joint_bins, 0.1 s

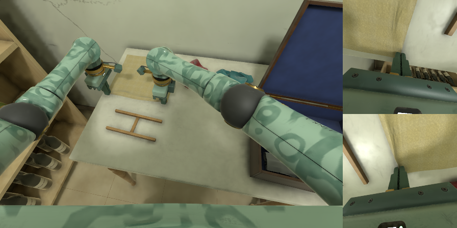R joints 67 -12 -69 34 80 -97 -3, 544 32 13, 0 0 -100, 98 -22 0, 2. L joints 57 19 -37 50 73 -108 -55, 592 278 13, 1 0 -100, -98 22 -1, 1. Torso joints 344. Base. Head 0 58. Camera 132 0 566, 53 0 -85, 0 -100 0

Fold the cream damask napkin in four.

128 134 129 145 130 118 140 8 125 133 130 143 132 120 137 5 128 128 128 128 128 128
